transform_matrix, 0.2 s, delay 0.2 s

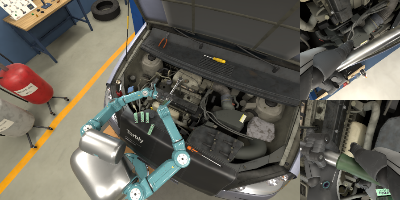R 616 70 1043, 36 88 -32, 13 -38 -91, 0, tips 54 100 78, 21 56 89, 5 44 77. L 705 -3 1099, 41 -72 55, -19 53 83, 0, tips 64 -96 79, 22 -39 62, 5 -38 56. Base. Camera 247 -279 2006, 30 37 -88, 70 -71 -7
right matrix: 0.926 0.131 0.355 0.616 -0.283 -0.382 0.880 0.070 0.251 -0.915 -0.317 1.043; gripper: 0.000; thumb: 0.054 0.100 0.078; index: 0.021 0.056 0.089; middle: 0.005 0.044 0.077
left matrix: 0.892 -0.186 0.412 0.705 0.444 0.529 -0.723 -0.003 -0.084 0.828 0.555 1.099; gripper: 0.000; thumb: 0.064 -0.096 0.079; index: 0.022 -0.039 0.062; middle: 0.005 -0.038 0.056
base: 0.000 0.000 0.000

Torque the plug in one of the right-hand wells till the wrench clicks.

right matrix: 0.908 0.105 0.406 0.617 -0.341 -0.382 0.859 0.081 0.245 -0.918 -0.311 1.047; index: 0.022 0.052 0.083; middle: 0.005 0.044 0.069
left matrix: 0.922 -0.145 0.358 0.700 0.377 0.539 -0.753 0.005 -0.084 0.830 0.552 1.098; thumb: 0.064 -0.096 0.080; index: 0.022 -0.040 0.058; middle: 0.005 -0.043 0.053
